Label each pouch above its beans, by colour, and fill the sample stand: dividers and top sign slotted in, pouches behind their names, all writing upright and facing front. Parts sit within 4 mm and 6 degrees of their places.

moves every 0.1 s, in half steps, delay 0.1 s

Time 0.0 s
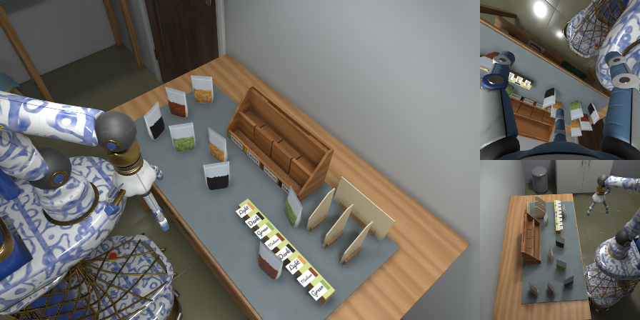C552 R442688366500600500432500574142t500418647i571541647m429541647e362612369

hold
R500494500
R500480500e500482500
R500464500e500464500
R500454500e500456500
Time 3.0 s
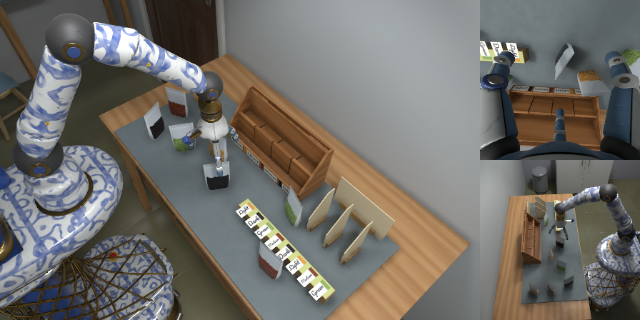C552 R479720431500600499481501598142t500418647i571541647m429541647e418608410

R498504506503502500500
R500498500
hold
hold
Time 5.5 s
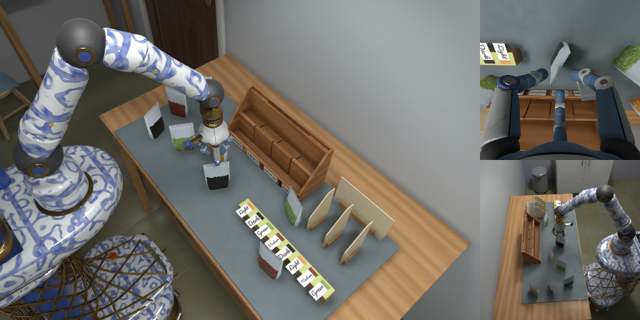C552 R479725432500600500482500598036t500471647i522512647m478512647e420610410

Rt500504499i496498498m504498498
R500502500t500511497i490494495m510494495
R500502500t500501501i503502501m497502501
R500502500t500499501
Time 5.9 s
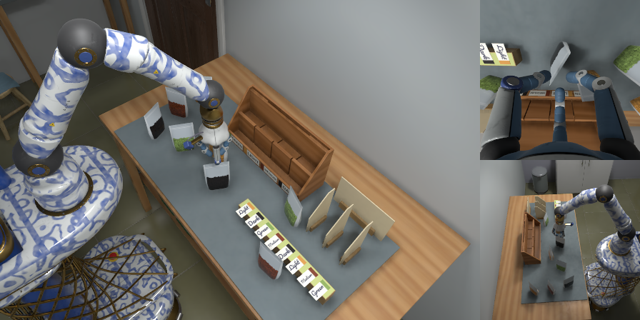C552 R479725432500600500482500598017t500480645i513507643m487507643e421610411

R498502499t500496502
R498502499
R500502500
hold
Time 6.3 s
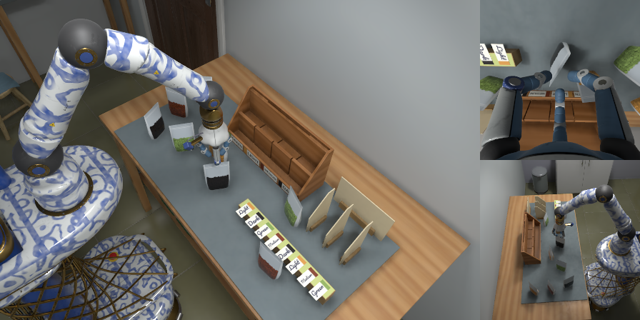C552 R479726432500600500482500598030t500477646i520512647m480512647e421610411

R500502500
hold
R500500500
hold
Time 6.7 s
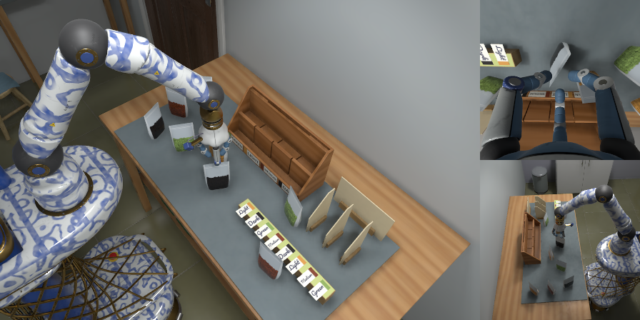C552 R479726432500600500482500598031t500476646i520512647m480512647e421611411

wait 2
R497512500t500503500i497498500m503498500
R497524500t500505500i496498500m504498500
R498530499i496497500m504497500
R498530499t500505500i495497500m505497500
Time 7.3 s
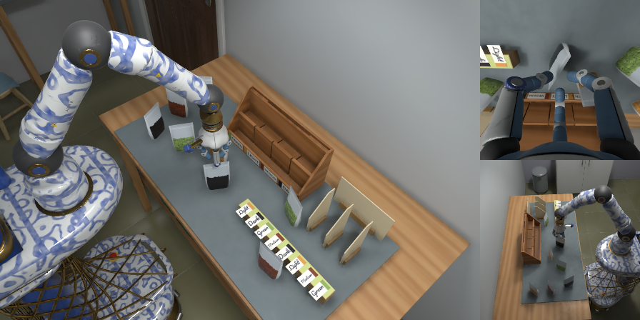C552 R479730432500600500482500598025t500480647i518510647m482510647e422611411

R500526500503500500500t500505500i495497500m505497500
R500522500t500505500i495498500m505498500
R500514497t500505500i495497500m505497500
Rt500505500i495497500m505497500
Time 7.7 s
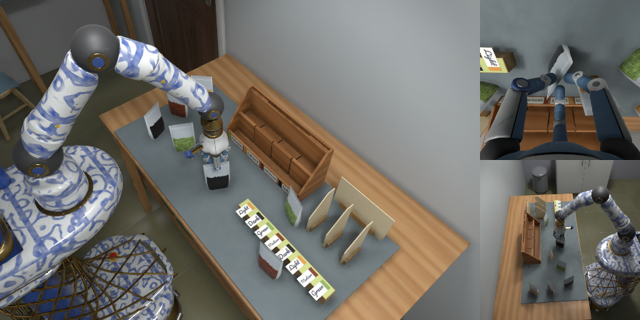C552 R479736432500600501482499598012t500486647i512507647m488507647e426614411

Rt500505500i495497500m505497500
Rt500505500i495497500m505497500
Rt500500499i499499500m505497500
Rt500502499i497498498m503498498
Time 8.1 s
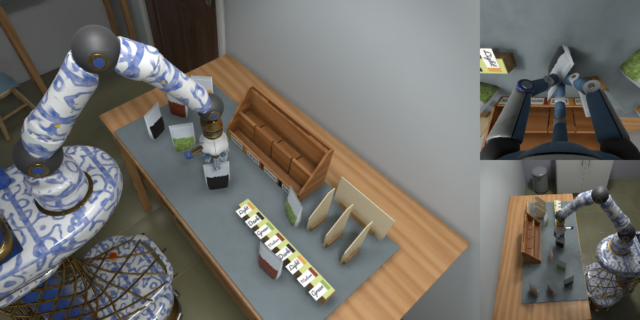C552 R479736432500600501482499598004t500489647i508505648m492505648e426614411

Rt500507497i492495495m507495495
Rt500512495i487492492m511493492
Rt500512493i487491491m512492491
Rt500512494m512491492
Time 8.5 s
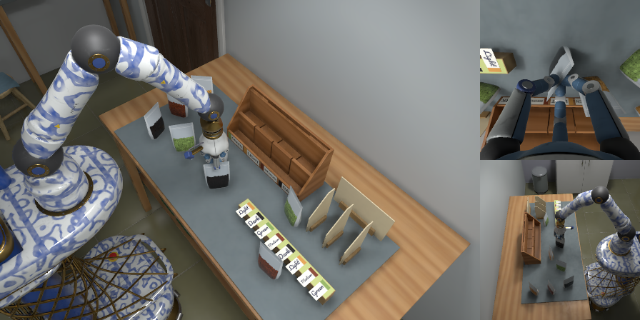C552 R479736432500600501482499598000t500491647i506505646m494504646e426614411

Ri488491492
hold
hold
R502484501498498499500
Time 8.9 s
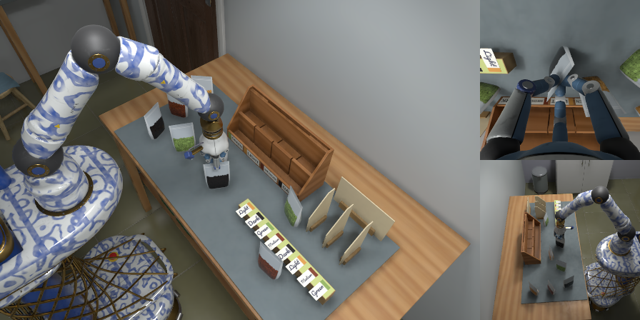C552 R479736432500600501482499598000t500491647i506504646m494504646e426614411

R507470500498496499500
R527472499500490500500
R551484497501484498500
R572488494500478500500
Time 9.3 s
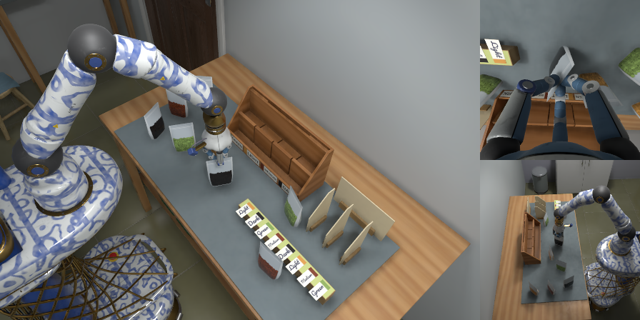C552 R483731432501600501477499597000t500491647i506504646m494504646e425613411

R581488493500474500500
R568494494500478500500i489490492m511491492
R547500496500486500500
R523502499
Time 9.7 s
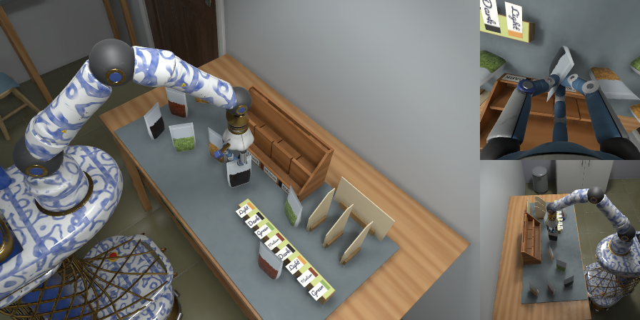C552 R498729430500600501461499592000t500491647i506504646m494504646e433620409

R507500500
hold
hold
hold
R500512500500498500500
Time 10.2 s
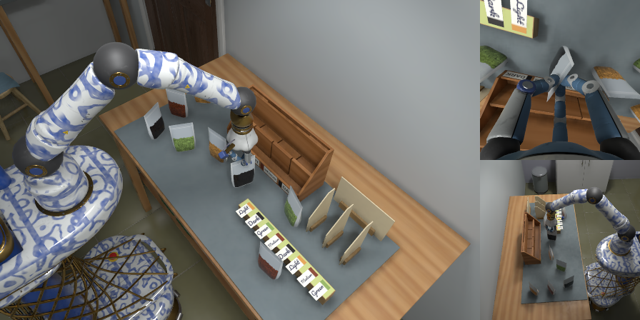C552 R500729430500600501460499592000t500491647i506504646m494504646e435622408

R500524500
R500526500
R501520498t500512493i490490492m510490492
R498514499
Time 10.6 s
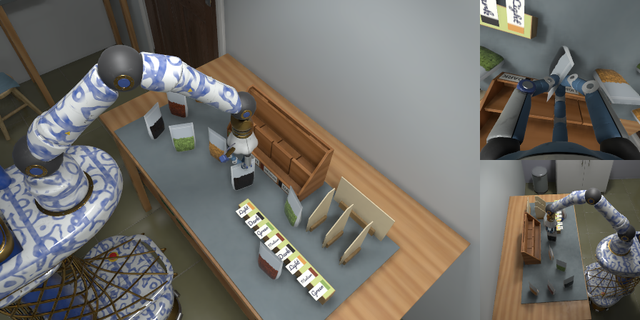C552 R500734430500600501459499591000t500491647i506504646m494504646e436624409

R498512499
R500508500
hold
hold
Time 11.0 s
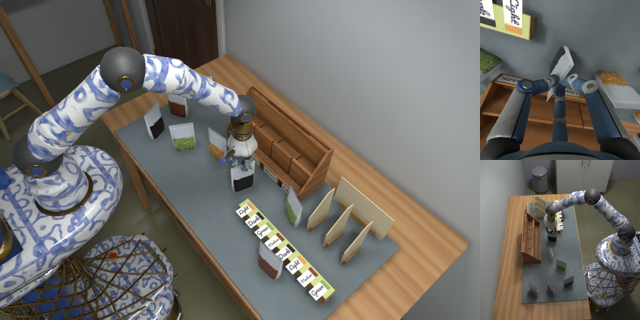C552 R500736430500600501459499591000t500491646i506504646m494504646e437625409

Rt500509495i493492495m507493495
R500498500t500503499i498497499m503498499
Rt500499500i501500500m499500500
Rt500499500i501501500m499501500
Rt500498499i502501499m498501499
R500496500t500498499m498501499
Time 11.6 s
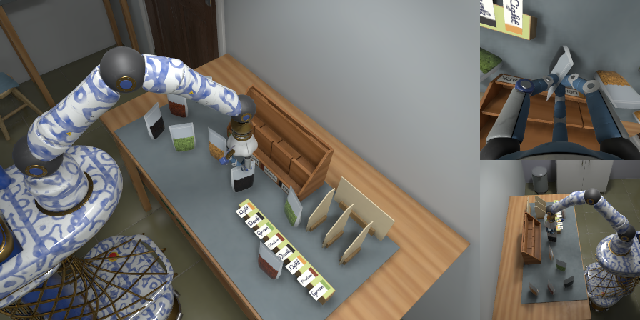C552 R500736430500600501459499591004t500488647i508505646m493505646e437625409

R500478500t500495500i506503500m494503500
R500462500t500489500i511506500m489506500
R498460503499508502500i511506501m489506501
R495464511499520502500
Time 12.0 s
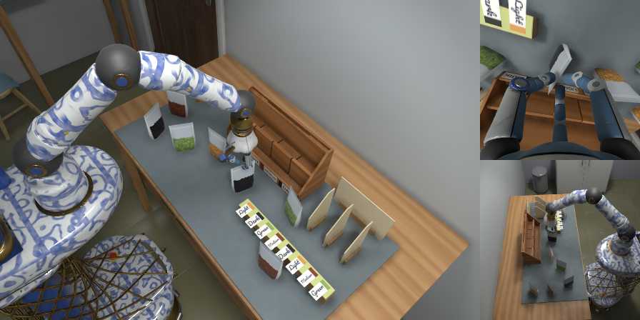C552 R500729430500600501461499592023t500479647i516509646m484509646e435622409

R484472526500534500500
R476478542500544500500
R467486555499552502500
R463496564499556502500
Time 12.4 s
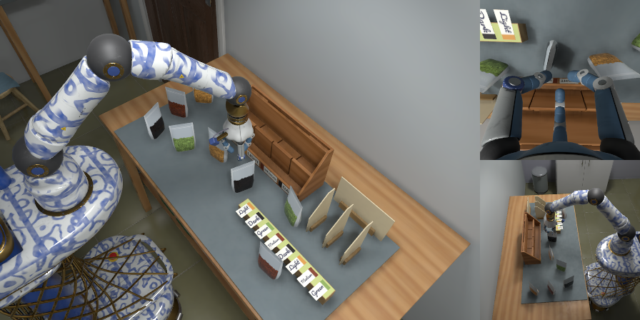C552 R495724439500600500492500600030t500477646i520511647m480511647e430619414

R459500566500556500500
R460500565500556500500
R460500565502556501500
R461502563502554501500
